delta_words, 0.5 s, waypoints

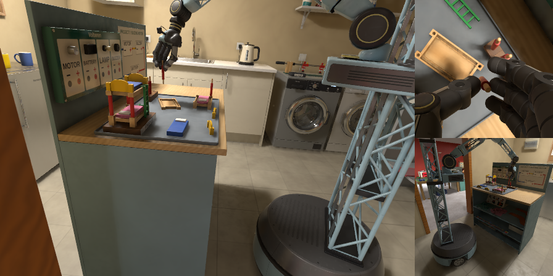R -212 135 1200, -26 93 -27, -76 -2 65, 9, tips 0 -16 175, 30 13 178, 0 17 178, -30 14 177. Base. Camera 1139, 3 40 92, 100 -8 0

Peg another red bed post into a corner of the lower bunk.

R right 124 up 3 near 57 ccw 12 close 9t500502499i500500500m500495499r500500500
